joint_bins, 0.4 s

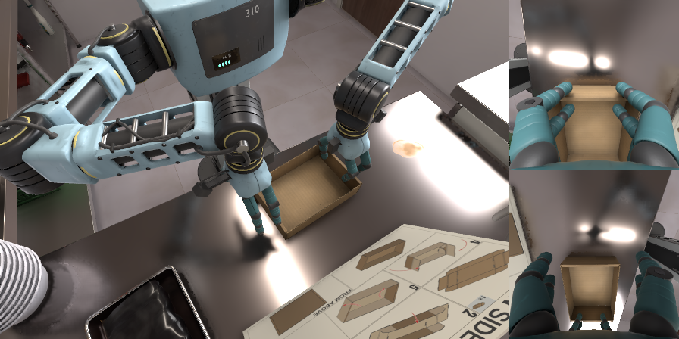R joints 101 49 -89 114 100 -97 -114, 421 -165 132, 1 -3 -100, -100 0 -1, 112, tips 19 -66 131, 19 66 131, -19 71 129, -19 -69 130. L joints 113 25 -115 104 -74 75 72, 432 77 58, 0 7 -100, 100 0 0, 59, tips 19 37 131, 19 -38 131, -19 -38 132, -19 37 132. Torso joints 590. Base. Camera 634 -245 617, -46 21 -86, 52 85 -7

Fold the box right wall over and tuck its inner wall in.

132 141 136 134 136 121 124 255 128 128 128 128 128 128 128 127 128 128 129 128 157 174 145 155 149 154 114 135 128 128 128 128 128 128 128 128 128 128 128 128 128 128 128 128
